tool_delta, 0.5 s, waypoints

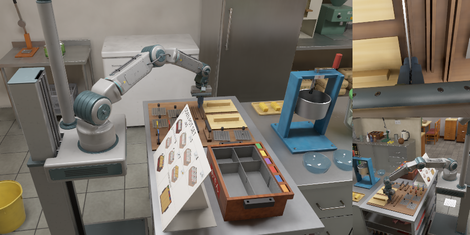R 150 820 1472, 0 100 0, -99 0 -12, 2. Base. Camera 859, 1 52 85, 100 -1 0

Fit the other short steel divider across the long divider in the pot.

R507498470501500499498 B500500500
